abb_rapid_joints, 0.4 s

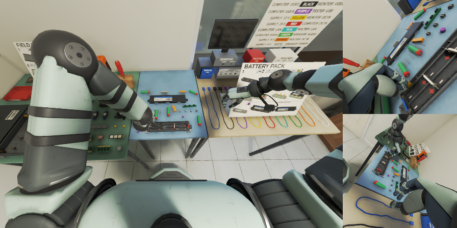R joints 155 32 -13 110 -21 -38 -83, 444 -272 166, 1 1 -100, 35 94 2, 12, tips 13 27 105, 20 51 106, 5 52 105, -8 33 56. L joints 127 -1 31 130 39 33 27, 429 105 33, 1 0 -100, -100 -3 -1, 0, tips 13 -34 104, 19 -40 105, 5 -40 105, -9 -35 50. Torso joints 690. Base. Head 0 58. Camera 122 -2 609, 53 0 -85, 0 -100 0
T_ROB_R: MoveAbsJ [155.1,31.5,-13.3,110.4,-20.8,-37.9,-83.2], vmax, fine, tool0;
T_ROB_R: g_MoveTo 11.8;
T_ROB_R: Set_thumb [12.6,27.1,104.6];
T_ROB_R: Set_index [20.0,51.4,105.5];
T_ROB_R: Set_middle [5.2,51.6,105.3];
T_ROB_R: Set_ring [-8.2,33.5,55.5];
T_ROB_L: MoveAbsJ [127.2,-1.2,31.0,130.0,39.4,33.3,27.0], vmax, fine, tool0;
T_ROB_L: g_MoveTo 0.0;
T_ROB_L: Set_thumb [12.5,-34.4,104.4];
T_ROB_L: Set_index [19.4,-40.5,105.0];
T_ROB_L: Set_middle [5.3,-40.3,104.5];
T_ROB_L: Set_ring [-8.6,-35.2,49.7];
Set_torso [690.3];
Set_base [0.0,0.0,0.0];
Set_head [-0.1,58.1];

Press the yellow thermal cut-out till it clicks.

T_ROB_R: MoveAbsJ [148.9,28.2,-4.6,114.8,-15.5,-16.4,-66.7], vmax, fine, tool0;
T_ROB_R: g_MoveTo 17.4;
T_ROB_R: Set_thumb [12.6,24.1,104.5];
T_ROB_R: Set_index [20.0,53.8,105.5];
T_ROB_R: Set_middle [5.2,54.6,105.3];
T_ROB_R: Set_ring [-8.1,33.5,55.6];
T_ROB_L: MoveAbsJ [135.6,5.7,32.8,134.0,37.8,28.0,19.2], vmax, fine, tool0;
T_ROB_L: g_MoveTo 21.1;
T_ROB_L: Set_thumb [12.6,-21.5,104.3];
T_ROB_L: Set_index [20.6,-56.8,105.9];
T_ROB_L: Set_middle [6.0,-55.8,105.4];
T_ROB_L: Set_ring [-8.6,-34.2,54.2];
